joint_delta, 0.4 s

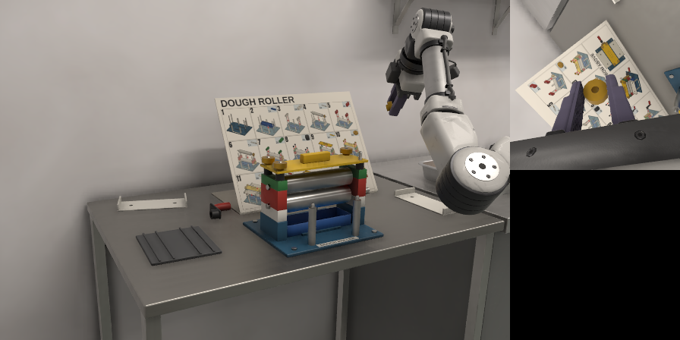R joints -50 68 51 130 -85 -97 -92, 657 -111 257, 34 -51 -79, -26 76 -60, 27. Torso joints 687. Base. Camera 507 1091 400, 38 -89 -25, -92 -39 0

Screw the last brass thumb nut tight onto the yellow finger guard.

R405393439442410511225474 B500500500
